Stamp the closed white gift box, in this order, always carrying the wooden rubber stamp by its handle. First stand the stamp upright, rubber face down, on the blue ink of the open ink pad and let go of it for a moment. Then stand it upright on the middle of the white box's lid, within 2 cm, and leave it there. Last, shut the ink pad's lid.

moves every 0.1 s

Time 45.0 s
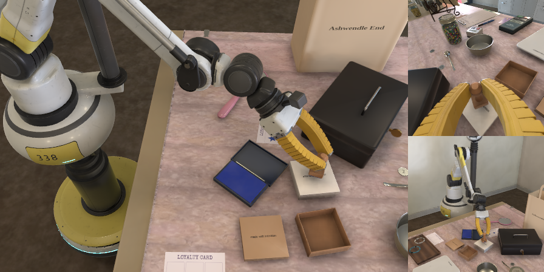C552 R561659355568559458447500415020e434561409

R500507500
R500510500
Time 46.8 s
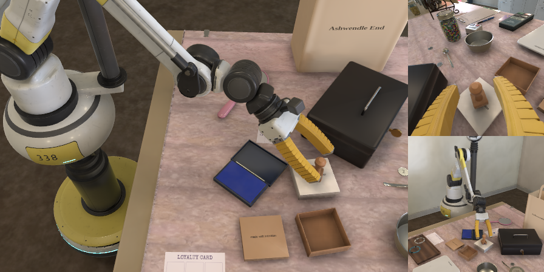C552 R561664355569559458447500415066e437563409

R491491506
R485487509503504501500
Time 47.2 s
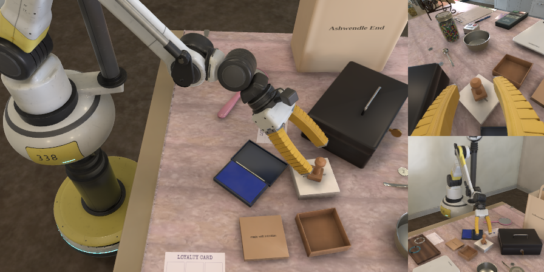C552 R556659358565562457442504418066e431558411

R482494509516521505500
R484498509517524505500
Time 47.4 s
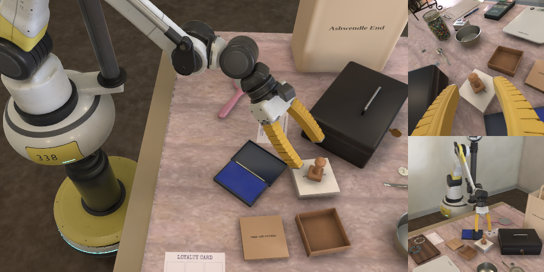C552 R552658360557569456431511428066e429556413

R485501508516526505500
R486504507515527505500
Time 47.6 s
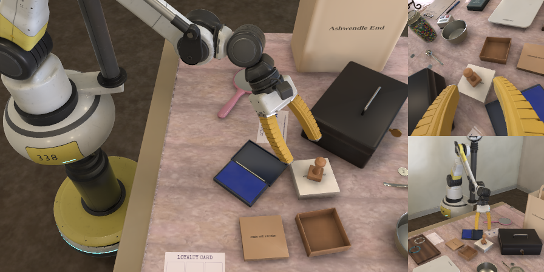C552 R549658362546576455419516444066e428556414

R487506507514529506500
R489508506512529506500
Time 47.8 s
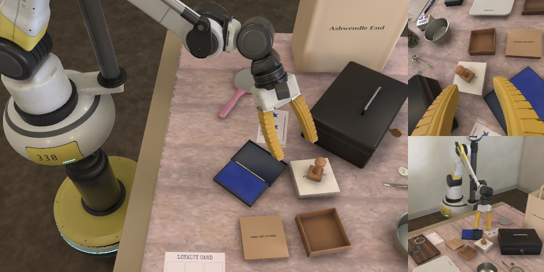C552 R547659363538581455411518458066e430557415

R489509505511530506500
R489510505509530506500
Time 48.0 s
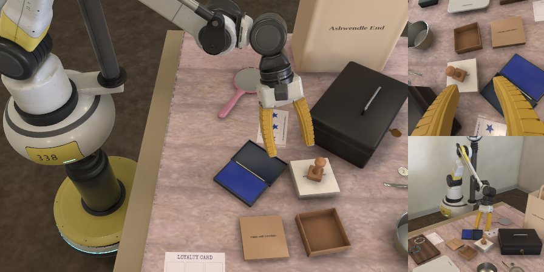C552 R544661364521587456402517485066e434559415

R489510506507531506500
R489510506505531506500
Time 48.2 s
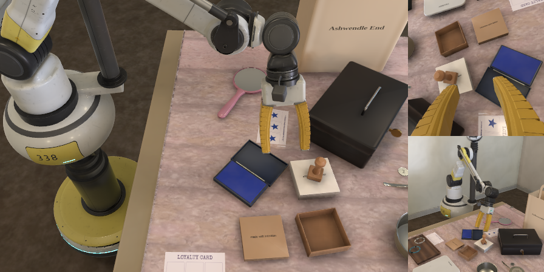C552 R542663366508590458401513508066e438563414

R489510506503532506500
R488510506501531507500
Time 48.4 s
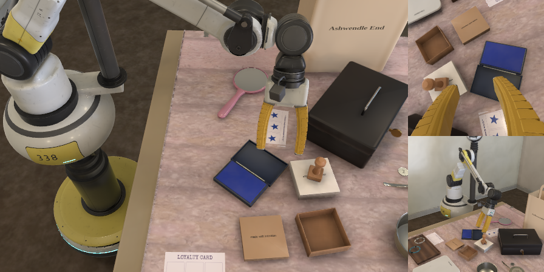C552 R539665367495591460405508531066e443567414

R488511506500531507500
R488511506499530507500
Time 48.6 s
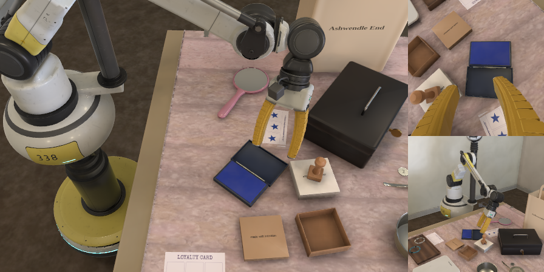C552 R537666368485591461412505547066e448571413

R488511506497527507500
R489510506497522506500
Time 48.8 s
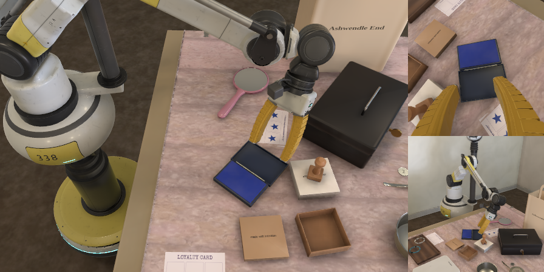C552 R534669370470589466426501568066e452576413

R491508505498515505500
R494506503499509503500
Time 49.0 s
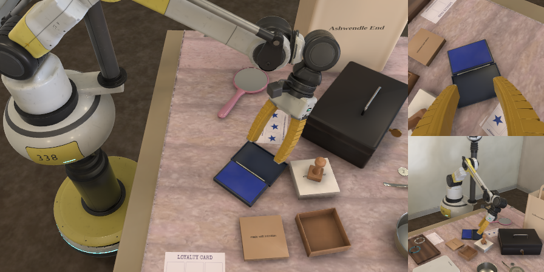C552 R532671371463587468435500576066e454579412

R497503501499504501500
hold
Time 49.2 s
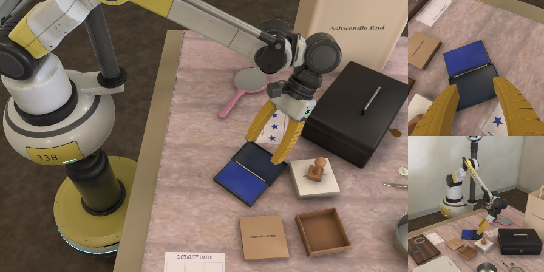C552 R532672371461587469438500578066e455580412

hold
hold
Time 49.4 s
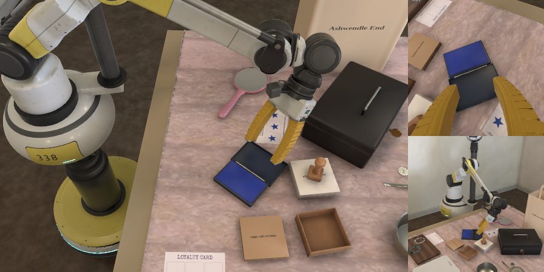C552 R532672371461587469438500578066e455580412

R500508499
R499516499
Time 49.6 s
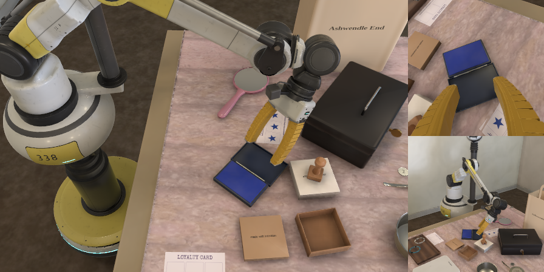C552 R531674371461587469438500578066e455581412

R499519498
R499516498
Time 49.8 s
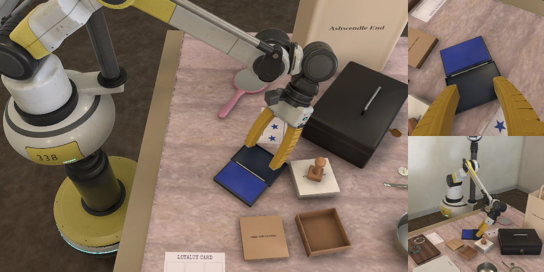C552 R531678371461587469438500578066e456582412

R498513498
R498510498
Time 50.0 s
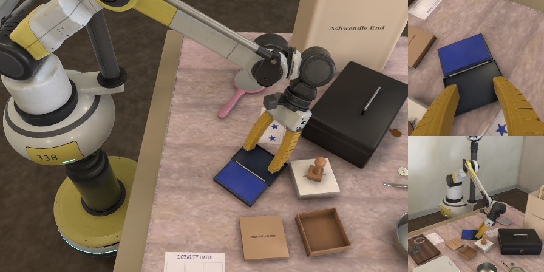C552 R531681370461587469438500578066e457583411

R499505498
R500502499
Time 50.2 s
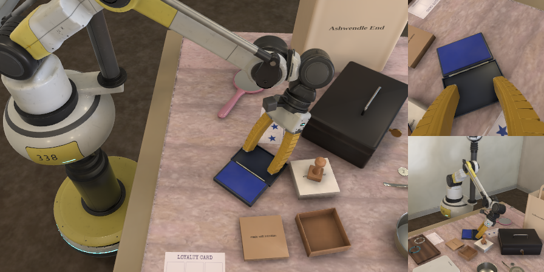C552 R531681370461587469438500578067e457583411

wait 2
R500501500500500500520
hold
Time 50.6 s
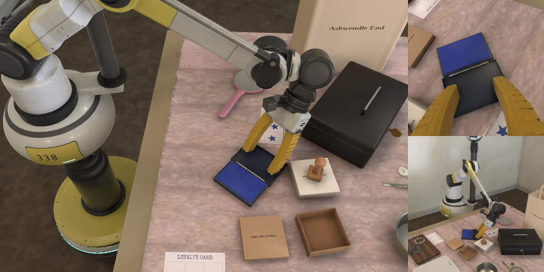C552 R531681370461587469438500578067e457584411

hold
hold
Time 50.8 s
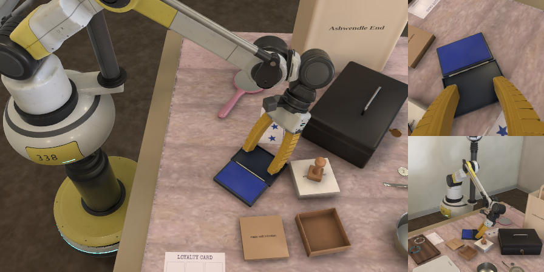C552 R531681370461587469438500578067e457583411

hold
hold
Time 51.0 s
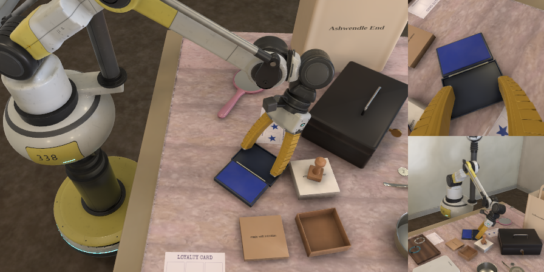C552 R531681370461587469438500578083e457584411

R500499500502500499500
R500498500504500496500
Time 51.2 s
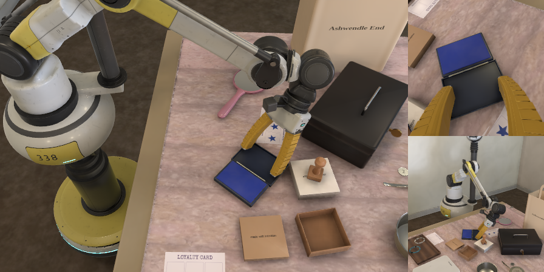C552 R531681370461587470438500578083e457583411

R499496499508500493500
R499494499511501491500
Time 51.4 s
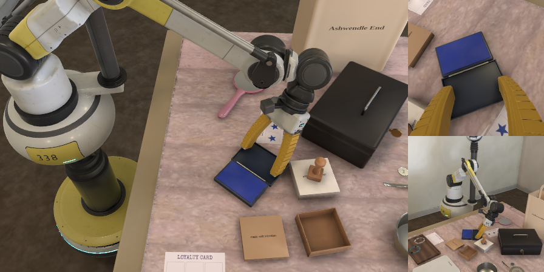C552 R531681370466590474438499578083e455580410

R499493499512501489500
R499493499513500488500
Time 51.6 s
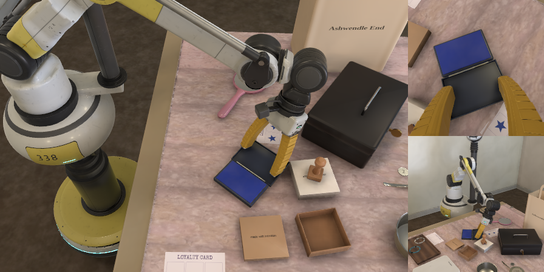C552 R531679370473595482438497578083e451576408

R498494499514499488500
R498494498515500488500
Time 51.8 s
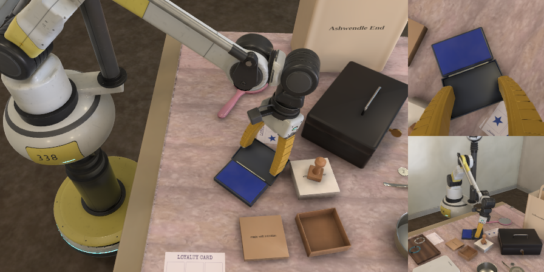C552 R530678370481598492437495578083e447572406

R498494497514500488500
R498494497514500488500
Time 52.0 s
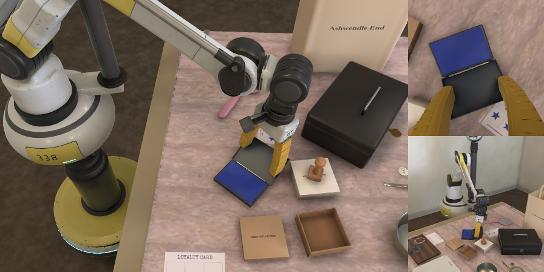C552 R530677369490599502437492577083e443569403

R498495497514500488500
R498495497514500489500
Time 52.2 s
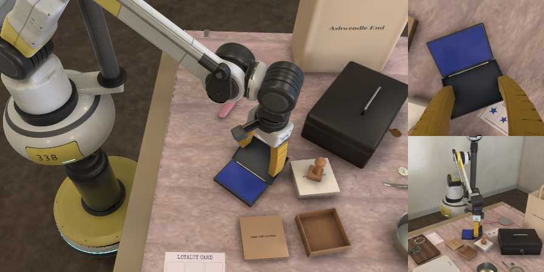C552 R529676368499599512436490576083e439567401

R497495497514500489500
R497495496514500488500
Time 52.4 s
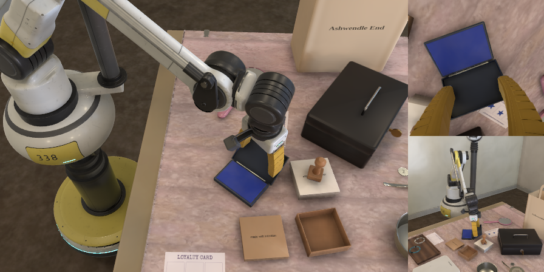C552 R529675368505598519435489575083e437566399

R496495496514500488500
R496496496514500488500
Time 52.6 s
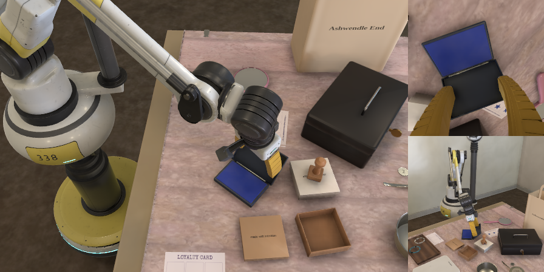C552 R528673367516594531434487574083e434565396

R496497496514500489500
R497497495514500489500
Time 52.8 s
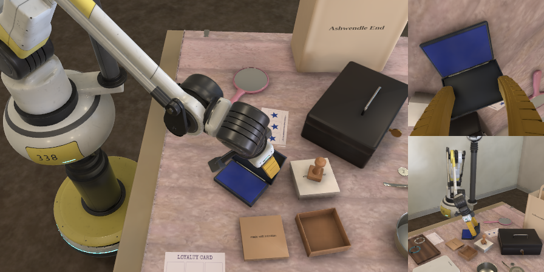C552 R527673366524588540432486572083e432565393

R496497495514500489500
R496498495514500488500
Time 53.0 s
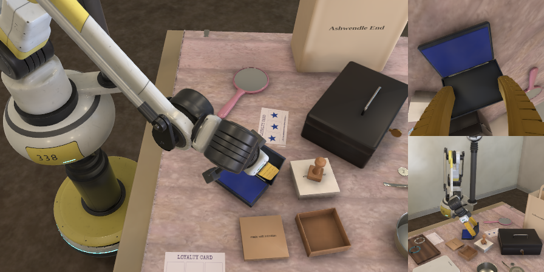C552 R526672365531582548431484571083e431566390

R496498495514500488500
R496498495513500489500
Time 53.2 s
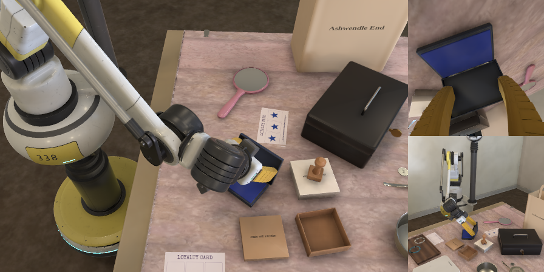C552 R526672364538574556430484569083e431568386

R496499496511500491500
R497499497508500493500
